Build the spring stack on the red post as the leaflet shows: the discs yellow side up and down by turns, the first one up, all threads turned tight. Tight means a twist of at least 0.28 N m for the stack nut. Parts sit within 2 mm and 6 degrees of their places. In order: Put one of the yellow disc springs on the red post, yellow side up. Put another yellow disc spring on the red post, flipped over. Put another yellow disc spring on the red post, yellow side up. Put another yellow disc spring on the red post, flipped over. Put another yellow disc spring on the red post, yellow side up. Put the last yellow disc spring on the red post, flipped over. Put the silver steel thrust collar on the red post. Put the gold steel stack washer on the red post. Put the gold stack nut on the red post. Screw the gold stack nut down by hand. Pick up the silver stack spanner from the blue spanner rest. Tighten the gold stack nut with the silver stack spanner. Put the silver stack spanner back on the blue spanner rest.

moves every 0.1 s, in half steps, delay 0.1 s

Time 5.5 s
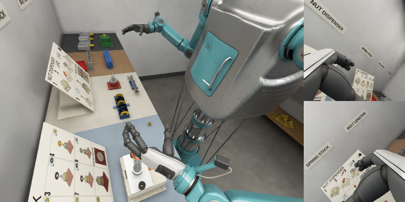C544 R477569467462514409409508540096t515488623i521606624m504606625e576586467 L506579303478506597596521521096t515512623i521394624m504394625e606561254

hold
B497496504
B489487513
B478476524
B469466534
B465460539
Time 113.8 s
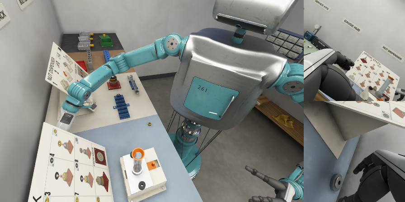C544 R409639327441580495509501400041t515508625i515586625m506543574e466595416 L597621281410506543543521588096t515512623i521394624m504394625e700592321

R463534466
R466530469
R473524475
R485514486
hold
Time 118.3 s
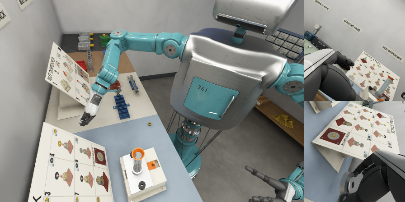C544 R438622341440580495508500400030t515515624i515576625m506545563e464572438 L597621281410506543543521588096t515512623i521394624m504394625e700592321

hold
hold
B500500497
B498500489
B496501478
B495501466
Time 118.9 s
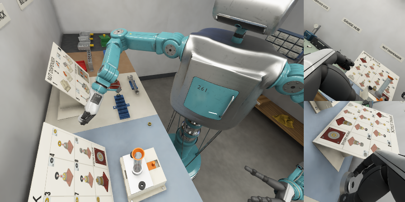C544 R437622343440580496507500400030t515515624i515576625m506545563e464571441 L596621281410506544544521587096t515512623i521394624m504394625e699592319

B493501454
B492501444
B490502437
B489502431
B489502426
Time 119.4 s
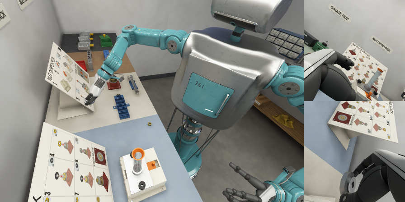C544 R433622375440580506489500401030t515515624i515576625m506545563e477571466 L578621286420506559559521578096t515512623i521394624m504394625e686592305

B489503423
B488503422
Rt500519496 B488502424
B489502427
B490502432
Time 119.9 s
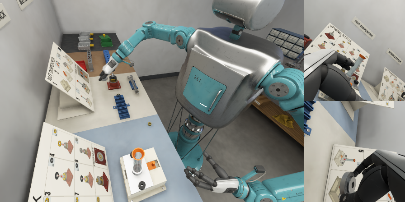C544 R439622426445580523461500408030t515515624i515576625m506545563e507571500 L552621299440505580579521558096t515512623i521394624m504394625e661592286

B491502439
B492502447
B493501457
B495501468
B497500479
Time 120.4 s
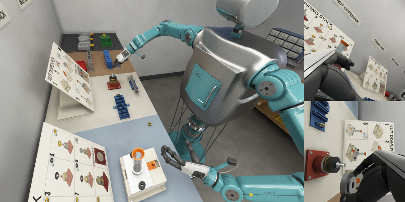C544 R453622463451580535442500419030t515515624i515576625m506545563e536571520 L536621314459506591590521539096t515512623i521394624m504394625e639592278

hold
hold
hold
hold
hold
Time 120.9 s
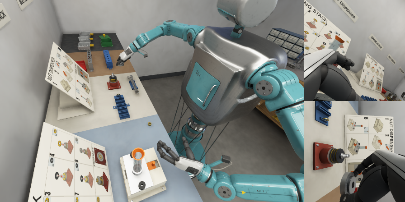C544 R456622469452580536439500421030t515515624i515576625m506545563e541571523 L533621317462506592591521536096t515512623i521394624m504394625e635592277

hold
R490498483500504500500
R480498464500506500500
R467498440500510498500
R456498421500512498500
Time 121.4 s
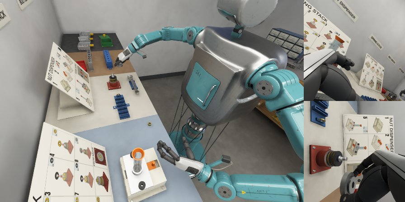C544 R453622464454580538436500423030t515515624i515576625m506545563e539580520 L533621317462506592591521536096t515512623i521394624m504394625e635592277

R455504415500512498500
R465514434500510500500
R481520462500506500500
R493518486
R499512496
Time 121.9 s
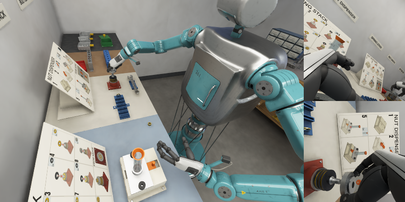C544 R445625449459581542430501428030t515515624i515576625m506545563e526599501 L533621317462506592591521536096t515512623i521394624m504394625e635592277

R500508500
R500504500
hold
R500500500
hold
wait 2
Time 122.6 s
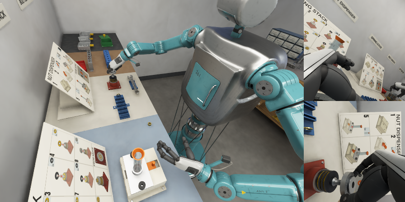C544 R445627448458581542430501428030t515515624i515576625m506545563e527600500 L533621317462506592591521536096t515512623i521394624m504394625e635592277

R502504500
R502510500498500501500
R500514500
R500514502
R500514500
R500512500
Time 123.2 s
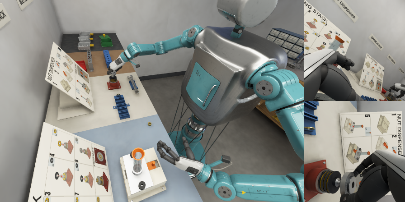C544 R445630449458581541430500428030t515515624i515576625m506545563e528601500 L533621317462506592591521536096t515512623i521394624m504394625e635592277

R500512500
R500512500
R500514498
R500518500
R502518500
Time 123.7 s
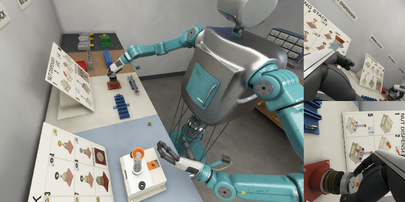C544 R445634449458581541430500428030t515515624i515576625m506545563e529603500 L533621317462506592591521536096t515512623i521394624m504394625e635592277

R502516500
R500510500
hold
hold
hold
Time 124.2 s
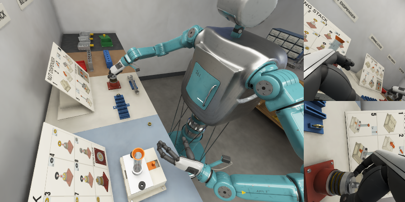C544 R445637449458581541430500428030t515515624i515576625m506545563e529604500 L533621317462506592591521536096t515512623i521394624m504394625e635592277

Rt500517498i501484498
Rt500508501i501495501m500500501
Rt500494502i500512502m500499505
Rt500478500i500526499m500501507
Rt500475498m500501508
Ri501516497m500500506
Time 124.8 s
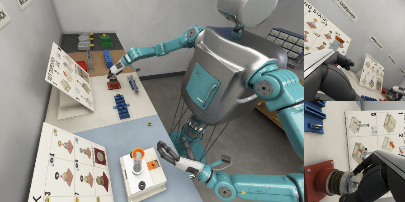C544 R445637449458581541430500428042t515509626i515588627m506544567e529604500 L533621317462506592591521536096t515512623i521394624m504394625e635592277

Rt501490498i501507498m500499504
Ri500504499m500499503
hold
Rt500499500
R500488498t500505501i500495501
R501468496t500511501i500490501
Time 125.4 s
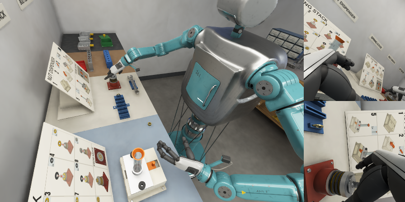C544 R445637449458581541430500428071t515488623i515604624m506544575e529604500 L533621317462506592591521536096t515512623i521394624m504394625e635592277

R507462481498508501500t500513501i500488500
R520476451498522501500t500512501i500492499
R530496427498532501500i500491491
R535508416497536503500i500488484
R535516416497536503500t500500497i501489484
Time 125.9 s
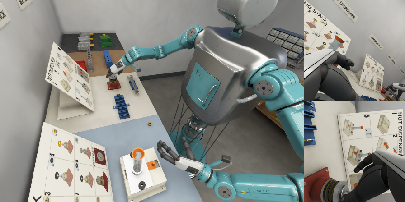C544 R449631440463581545422498438047t516504627i515588624m506544575e526608491 L533621317462506592591521536096t515512623i521394624m504394625e635592277

R535520418497536503500t500503494i501491490
R528526429498530501500t500508487i502491497
R522538446498522501500t500511483i501494499
R514550468500514502500t500510487i500495500
R507558487t501510493i500496500
